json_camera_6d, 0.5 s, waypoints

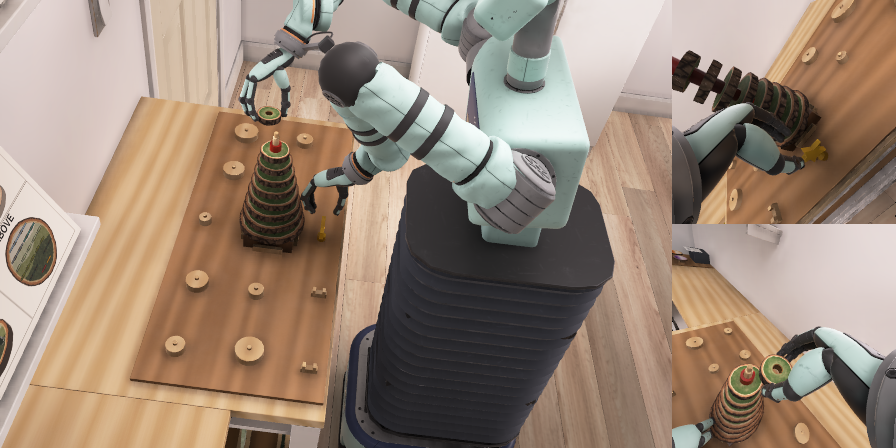R -124 -204 1275, 3 92 40, -94 16 -29, 41, tips 13 11 105, 20 65 106, 6 64 106. L -22 -32 1395, -12 76 64, 98 18 -4, 34, tips 13 -16 105, 18 -62 106, 3 -62 105. Base. Camera 1083, 10 -69 -72
{"right": {"position": [-0.124, -0.204, 1.275], "rotation": [0.326, 0.368, -0.871, -0.945, 0.156, -0.288], "gripper": 0.041, "thumb": [0.013, 0.011, 0.105], "index": [0.020, 0.065, 0.106], "middle": [0.006, 0.064, 0.106]}, "left": {"position": [-0.022, -0.032, 1.395], "rotation": [0.143, -0.627, 0.766, 0.983, 0.180, -0.035], "gripper": 0.034, "thumb": [0.013, -0.016, 0.105], "index": [0.018, -0.062, 0.106], "middle": [0.003, -0.062, 0.105]}, "base": [0.000, 0.000, 0.000]}

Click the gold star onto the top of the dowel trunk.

{"right": {"position": [-0.126, -0.199, 1.270], "rotation": [0.326, 0.367, -0.871, -0.945, 0.153, -0.289], "gripper": 0.037, "thumb": [0.013, 0.014, 0.105], "index": [0.019, 0.063, 0.106], "middle": [0.006, 0.063, 0.105]}, "left": {"position": [-0.023, -0.023, 1.405], "rotation": [0.141, -0.625, 0.768, 0.983, 0.179, -0.034], "gripper": 0.034, "thumb": [0.013, -0.015, 0.105], "index": [0.018, -0.062, 0.106], "middle": [0.003, -0.062, 0.105]}, "base": [0.000, 0.000, 0.000]}
